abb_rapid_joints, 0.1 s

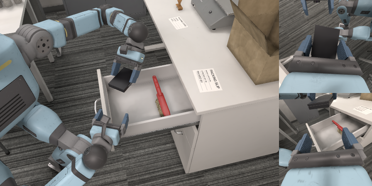R joints 41 -2 -54 92 -85 54 -52, 452 234 287, -32 94 -10, 95 32 1, 90. L joints 3 76 10 125 -58 79 -52, 409 375 354, 4 -72 -70, -100 -5 -1, 74. Torso joints 99. Camera 841 -119 1001, -39 53 -75, 84 54 -5
T_ROB_R: MoveAbsJ [41.3,-2.3,-53.7,92.4,-84.9,53.9,-51.5], vmax, fine, tool0;
T_ROB_R: g_MoveTo 89.6;
T_ROB_L: MoveAbsJ [2.7,76.4,9.7,125.3,-58.3,78.7,-51.6], vmax, fine, tool0;
T_ROB_L: g_MoveTo 74.1;
Set_torso [99.4];

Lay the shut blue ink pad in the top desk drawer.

T_ROB_R: MoveAbsJ [43.9,3.4,-53.7,95.9,-84.6,60.9,-48.8], vmax, fine, tool0;
T_ROB_L: MoveAbsJ [6.2,76.6,5.1,123.5,-55.6,83.5,-59.4], vmax, fine, tool0;
T_ROB_L: g_MoveTo 64.3;
